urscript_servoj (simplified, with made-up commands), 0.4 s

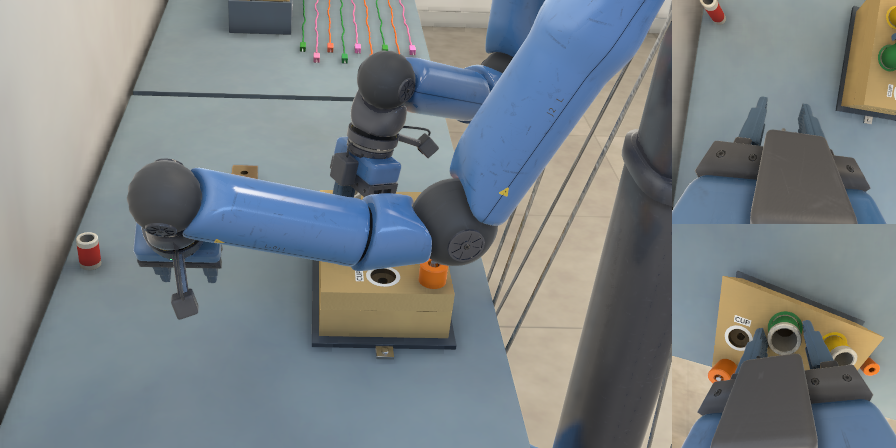R joints -45 -6 120 -3 -103 14, 330 24 119, 16 10 -98, 51 -86 0, 52. L joints 10 19 88 36 -110 -88, 539 171 151, 0 -56 -83, -100 0 0, 46. Torso joints 795. Base. Camera 398 1070 827, -4 -83 -56, -100 2 4
right: servoj([-0.7928, -0.1033, 2.0873, -0.0475, -1.7983, 0.2437])
right: rq_move(113)
left: servoj([0.1730, 0.3284, 1.5411, 0.6280, -1.9142, -1.5414])
left: rq_move(129)
set_torso([0.795])
set_base([0.000, 0.000, 0.0000])

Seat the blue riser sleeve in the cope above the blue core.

right: servoj([-0.7894, -0.0820, 2.1409, -0.0478, -1.8730, 0.2369])
set_base([0.000, 0.000, 0.0001])
